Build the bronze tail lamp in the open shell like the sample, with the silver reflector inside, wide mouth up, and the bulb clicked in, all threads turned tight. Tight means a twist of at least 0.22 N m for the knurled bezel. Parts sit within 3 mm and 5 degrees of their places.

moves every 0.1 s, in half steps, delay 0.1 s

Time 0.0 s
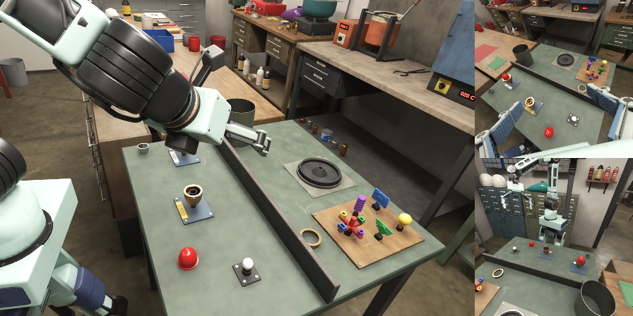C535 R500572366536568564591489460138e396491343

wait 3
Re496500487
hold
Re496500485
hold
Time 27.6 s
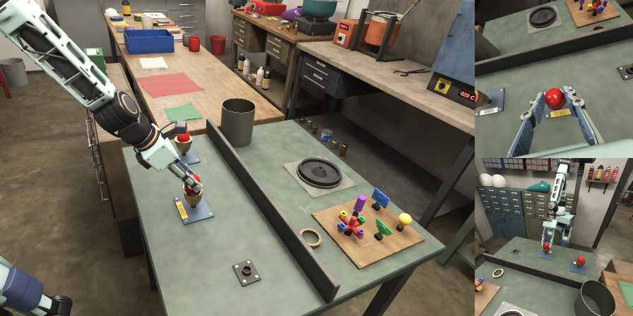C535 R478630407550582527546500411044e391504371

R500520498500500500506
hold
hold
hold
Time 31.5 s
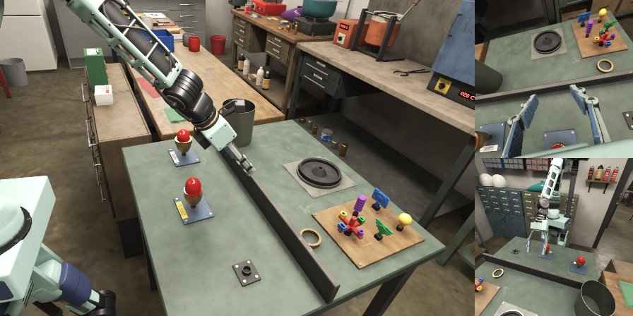C535 R513619418549582529551500414078e415500376

B521497505
B507499502
hold
hold
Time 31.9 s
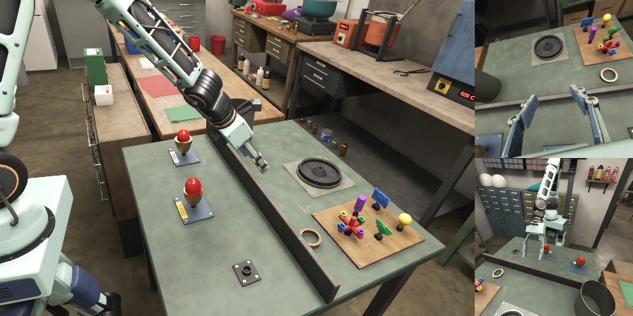C535 R520619420549582530552500415078e425500378

hold
hold
hold
R507488493492490499500
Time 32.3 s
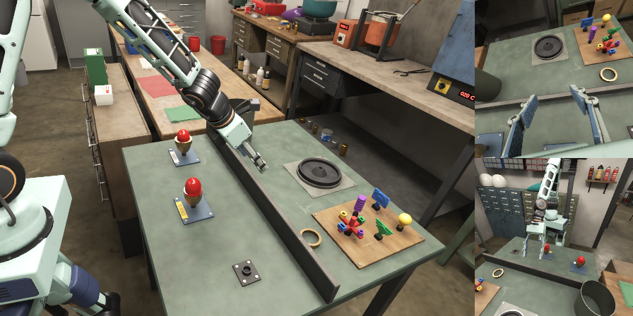C535 R519618420549582530552500415078e425500377

R519478485484476498500
R534472473472458496500
R549474457460444494500
R556480448457432493500
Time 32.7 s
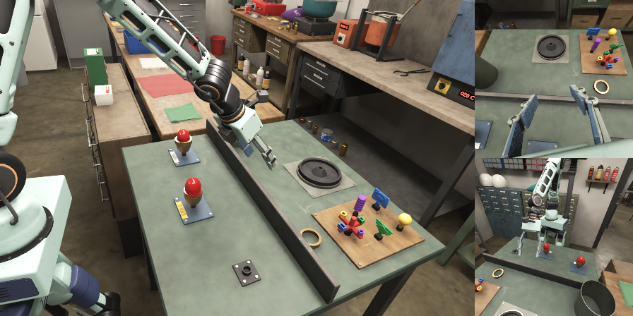C535 R523614417545584529566490426078e425500379

R556488450457426493500
R556496450458424496500
R554504452460422496500
R552510453462422498500
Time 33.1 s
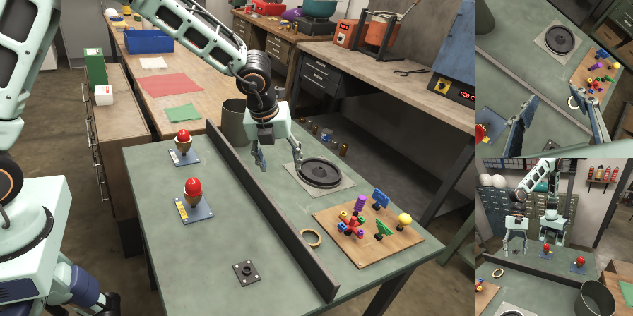C535 R537612404533592521594469486078e435505379

R551512455466420499500
R549520459467420501500
R549526457469418501500
R546534461473416504500
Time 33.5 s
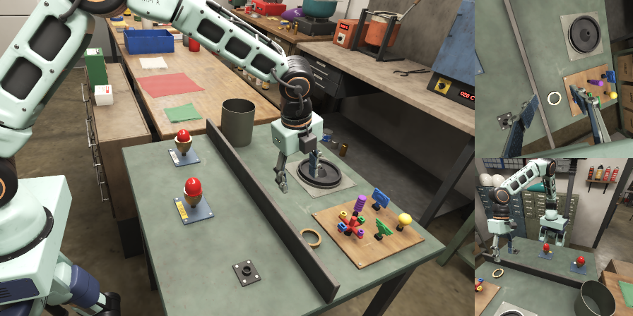C535 R547615394522597513583475549078e449512377

R542540462477418507500
R540552466479416507500
R535560469480416509500
R528570476482418509500
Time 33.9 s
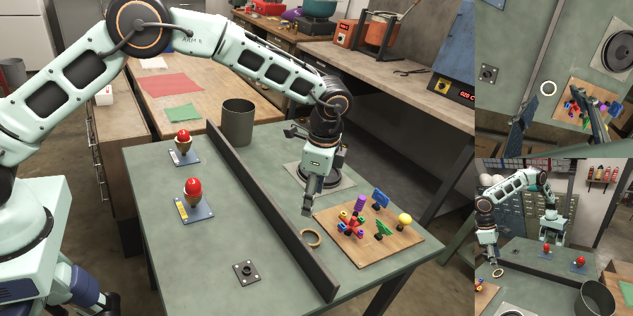C535 R556625386509599506538491592078e465525373

R519572483486424510500
R509562491491444509500
R505546495495466505500
R502522500498484500500
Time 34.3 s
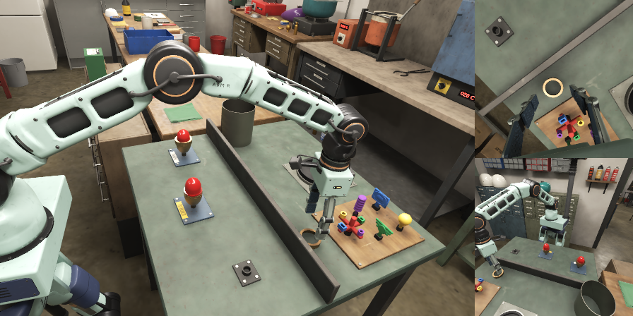C535 R560639383500600499490500599078e476541371

R502506500
R500500500500500500500
hold
hold
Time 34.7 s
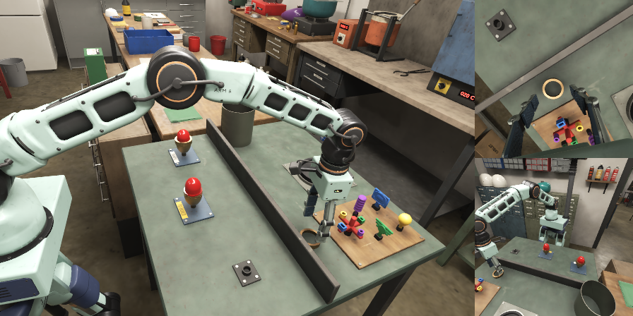C535 R560641383500600499486501599078e477544371

hold
R500512500
R500528498
R498542498
R498546498
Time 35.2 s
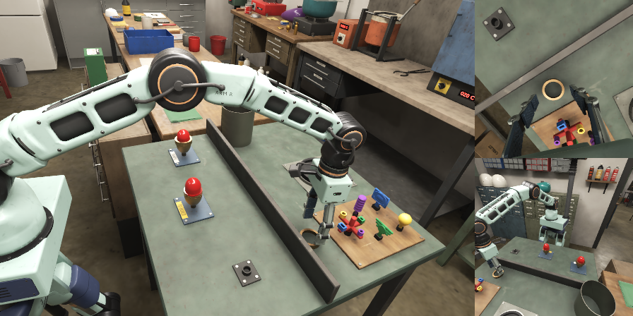C535 R560643383500600499486501599078e478545371

R500538498500502502500
R500526500
R502512500
hold
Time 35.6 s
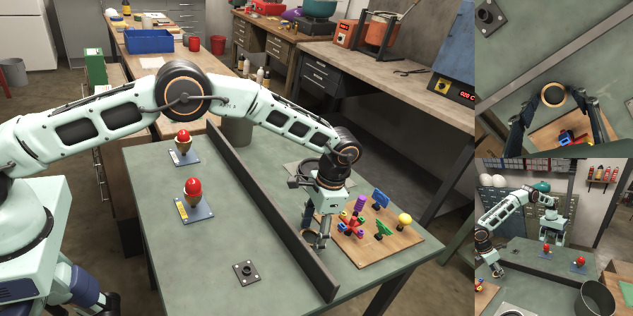C535 R560652382499600499487501599078e480549371

hold
R500500500500500498475
hold
hold
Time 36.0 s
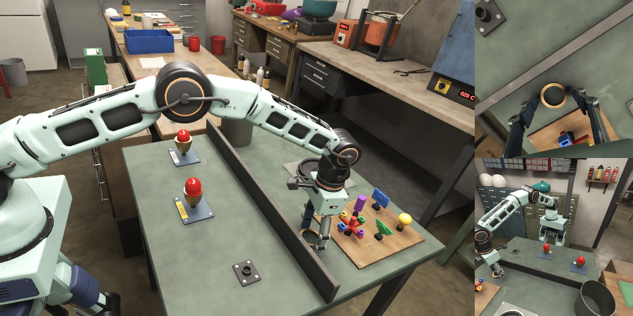C535 R560652382499600499487501599077e480549371

hold
hold
hold
R500500500500500502494
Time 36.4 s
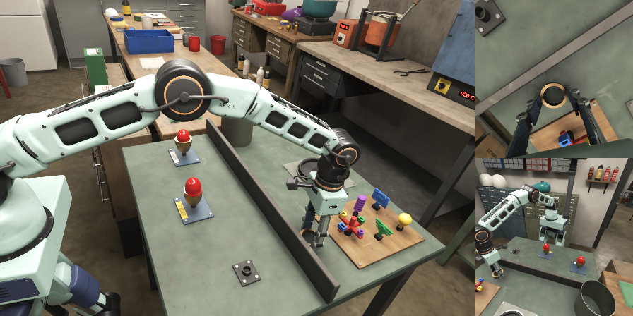C535 R560652382499600499487501599057e479549371

hold
R500500500
hold
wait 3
R500484500500490500500
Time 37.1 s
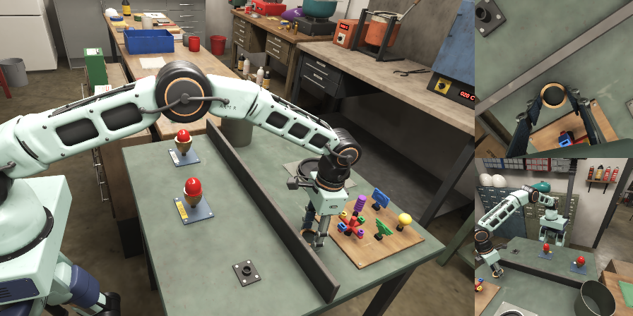C535 R560652382499600499487501599057e480550371

R498464502500478500500
R491438507500458500500
R482422513500438500500
R470416524500424500500
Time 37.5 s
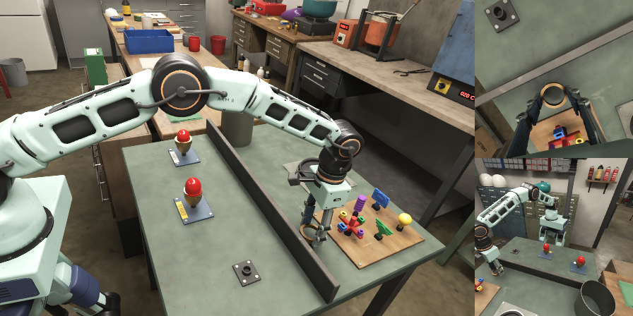C535 R559645383499600499469501595057e478545370

R459418532502414500500
R450430539500410502500e459438502
R443442540500410502500
R439454541500410502500
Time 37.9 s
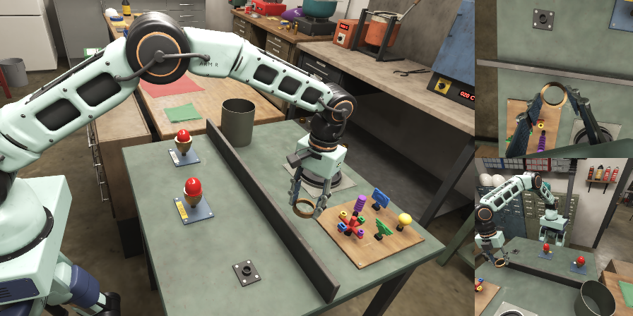C535 R551628389500600500420500560057e470530369

R436460537500410502500
R434468534500410502500
R430474534500410500500
R428480532500412502500
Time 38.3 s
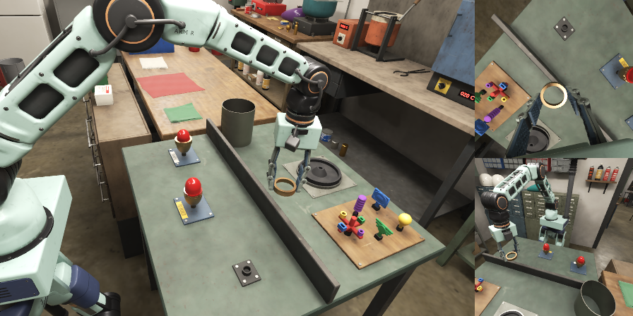C535 R539620397500600499400500504057e461519367

R425482529500410502500
R423488525500410502500
R420492522500410500500
R416496520502410502500
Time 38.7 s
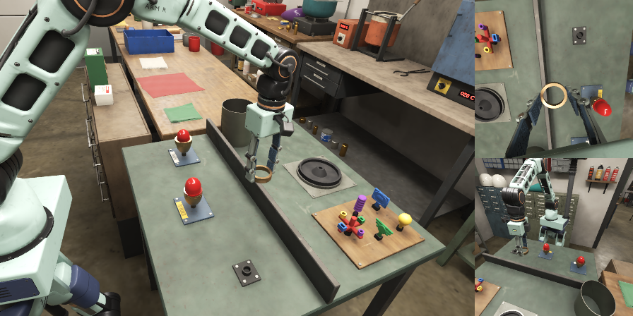C535 R521615404500600499425499434057e452510364

R417498514500410502500
R414504509500410502500
R408508506500410500500
R403514501500410502500
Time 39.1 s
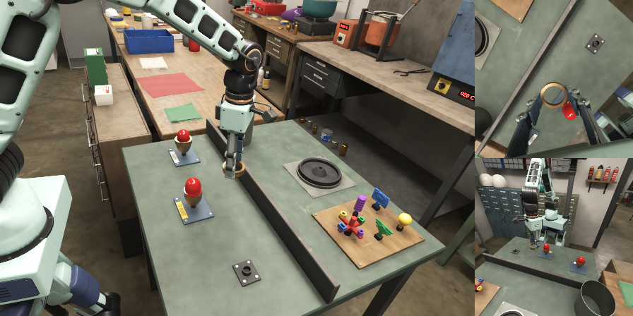C535 R506615407500600499474499403057e442503359

R406522496500414502500
R418536494500426502500
R434546494500444502500
R462544496500468502500
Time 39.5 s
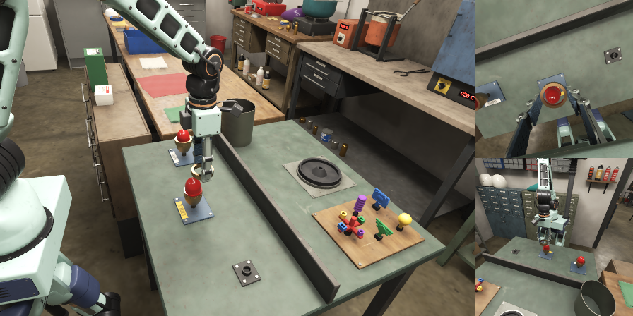C535 R483620407500600499544499410057e434498356

R488536498
R500522500
R502508500500500500500
hold
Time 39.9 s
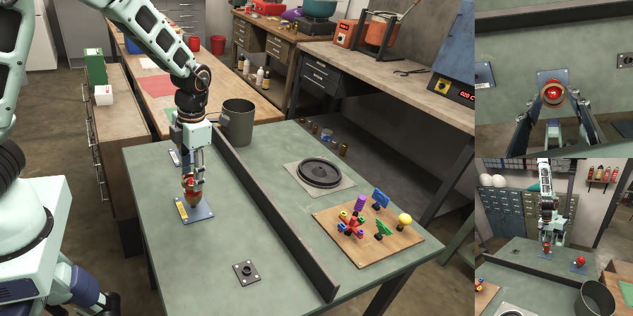C535 R478627407499600499556500417057e436499356

hold
R500500500
hold
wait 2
R502506502
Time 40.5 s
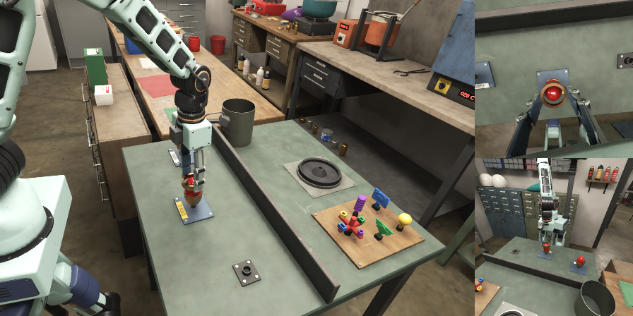C535 R478628407499600499557500418057e436499356

R502514502502500500500
R502518502
R500518500
R500518500
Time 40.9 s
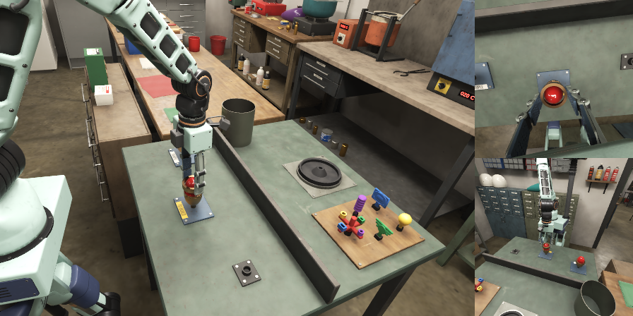C535 R479631407499600500557501418057e438500357

R500520500
R502518500
R500516500
R500510500
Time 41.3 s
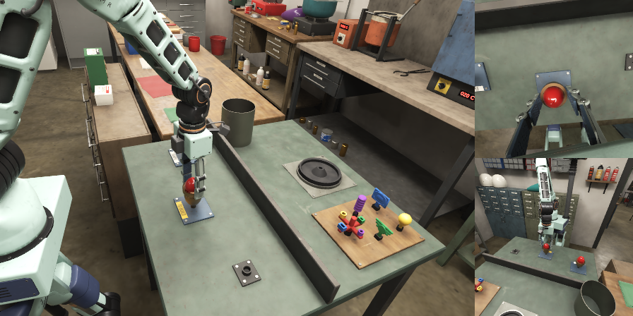C535 R479635407499600500557501418057e441502358

hold
hold
R500504500500540500500
R500504500500582500500
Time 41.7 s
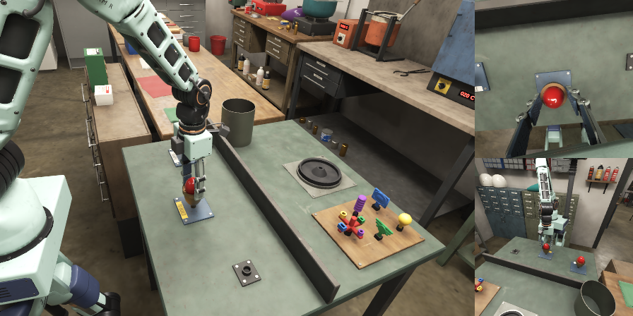C535 R479635407499600500554501416057e441502358

R500504500500604500500e480494527
R500504500500610500500
R500504500500610502500
R500504500500612502500
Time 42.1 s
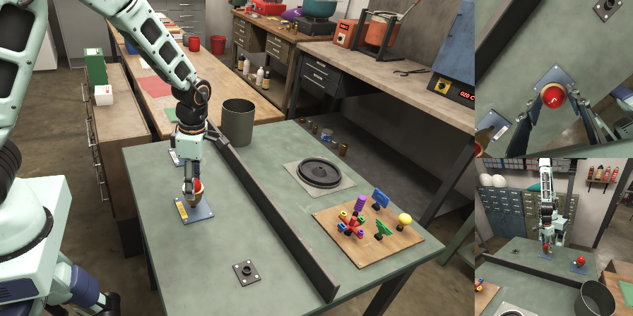C535 R479635407500600500480500402057e438501363

R500504500500614500500
R500504500500612500500
R500504498500612502500
R500504498500614502500
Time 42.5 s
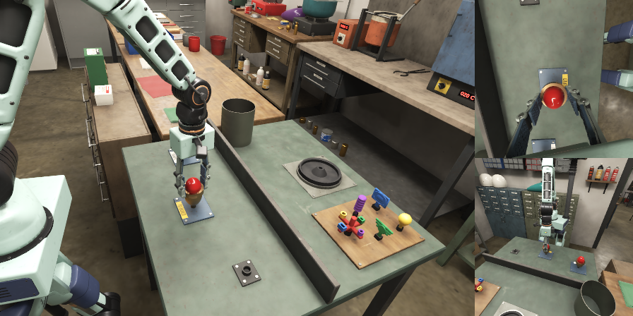C535 R479635407500600500415500448057e434500367

R500504498500612502500
R500504500500612502500
R500502500500614502500
R500502500500612502500
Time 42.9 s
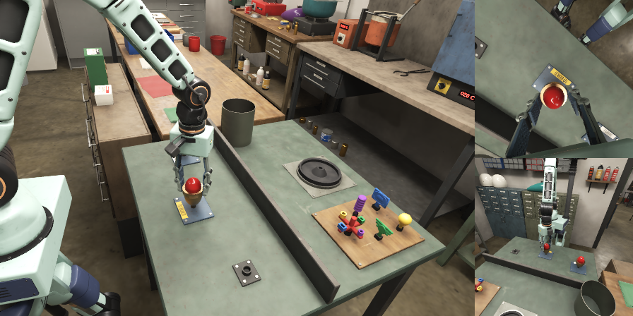C535 R479635407500600500404500529057e431500371

R500502500502610502500e486502524
R500502500502612502500
R500502500502614502500
R498502500502612502500
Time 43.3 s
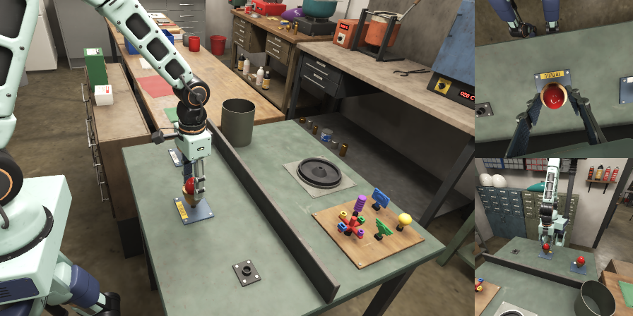C535 R479635407500600499457501590057e428500376

R498502500502610502500
R498502500502612502500
R498502500504612503500
R498502500504612503500
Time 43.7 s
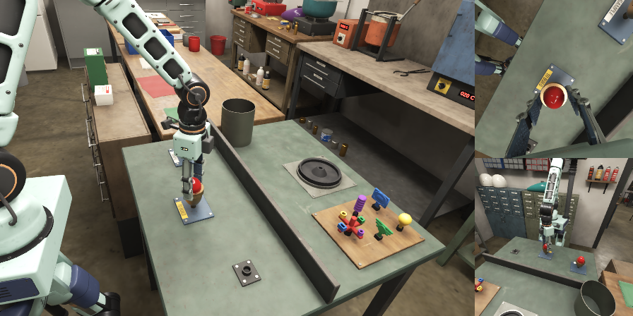C535 R479635407500600499538501593057e425501380

R498502500502610500500
R498502502502612500500
R498502502500612500500e479510529
R498502502500612500500
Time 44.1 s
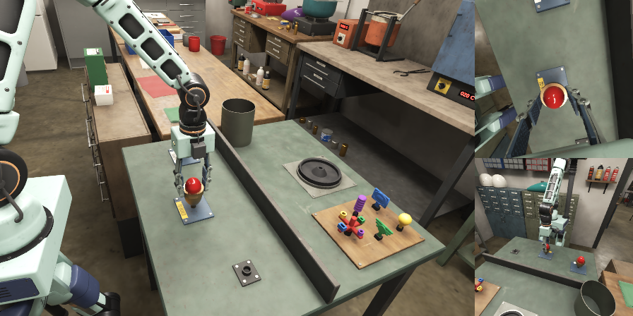C535 R479635407499600500594501534057e422502385

R500504502500610500500
R500504502500608502500
R500504502500608502500
R500504502500602502500
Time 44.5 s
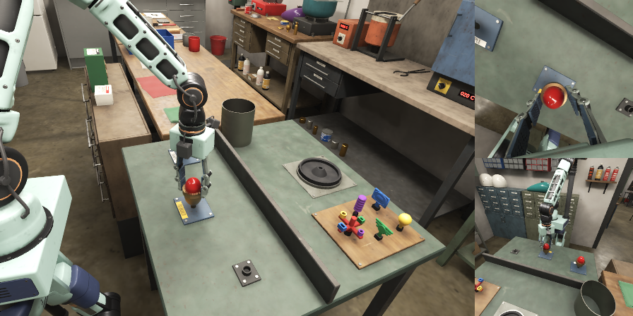C535 R479635407500600500589500455057e418504391

R500504502500586502500
R500502502502566502500
R500502502502538502500
hold
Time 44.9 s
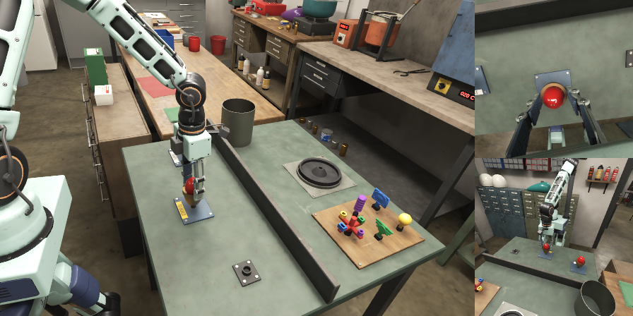C535 R479635407500600500550500413057e414507396

hold
R500504500502500502512
hold
R500502500
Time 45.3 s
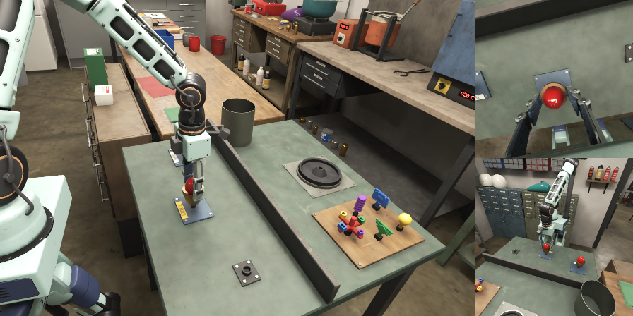C535 R479636407500600500547500412063e414507397

hold
R500498502500494500500
R500500502500468500500
R500500500500440500500
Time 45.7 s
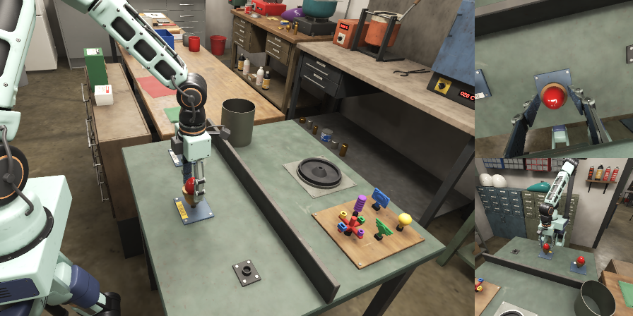C535 R479636407499600500551500414069e414507397

R502500498500414498500
R500498500500398498500
R500498500500390500500
R500498500500388500500
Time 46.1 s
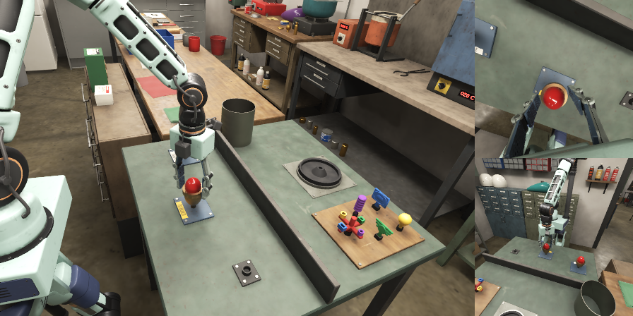C535 R479636407500600500594500465069e417505391

R500500500502390500500
R500500500502390500500e515492478
R502500500500390498500
R500498500500390498500
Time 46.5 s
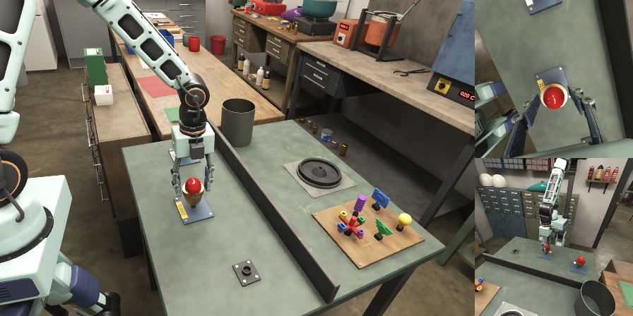C535 R479636407499600500589501546069e422502386

R498498500500390500500
R500500500500390500500
R502500500500390498500
R500500500500388498500
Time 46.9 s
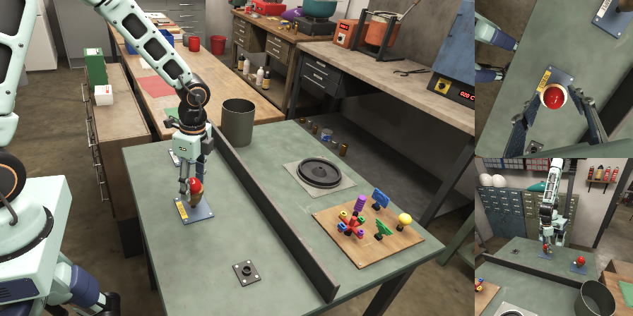C535 R479636407499600500527500596069e425501381

R500500498500390500500
R500500500500390500500
R500500500500392500500
R500500500500390500500
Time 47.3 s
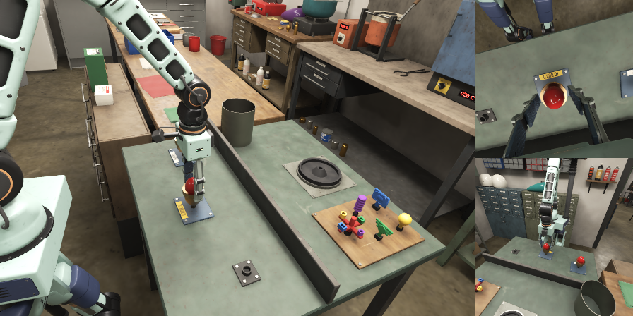C535 R479635407500600500455500590069e428500376

R500500500500388500500
R500500500500390500500
R500500500500392500500
R500500500500390498500
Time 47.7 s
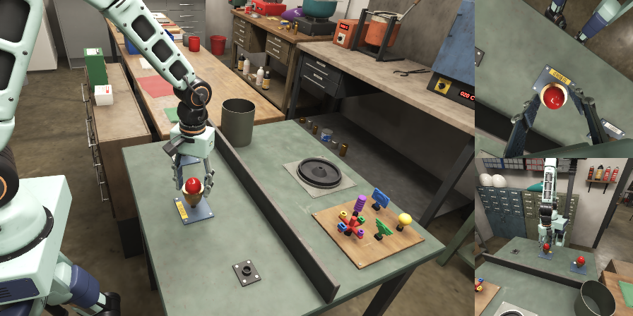C535 R479635407499600500402499517069e431500371

R500500500500390498500
R500500500500390500500
R500500500500390500500e512502486
R500500500500390500500
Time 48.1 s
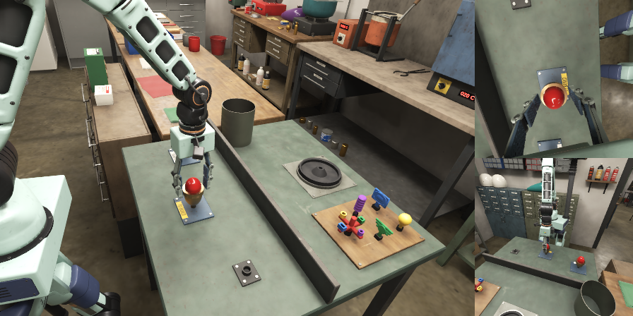C535 R479635407499600500421499439069e435501367

R498500500500390500500
R500502498500392500500
R500502498500400500500
R500500500500414500500
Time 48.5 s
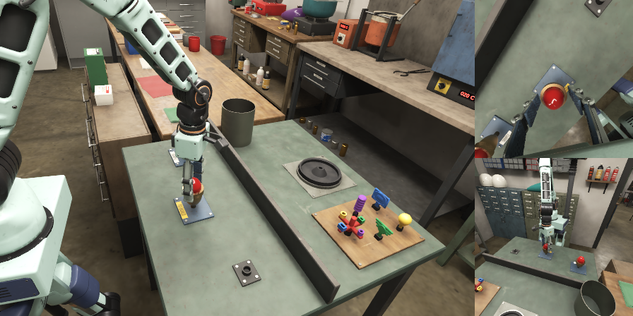C535 R479636407499600500490500401069e438501363

R500500502500444500500
R500500500502470500500
R500500500500488500500
hold
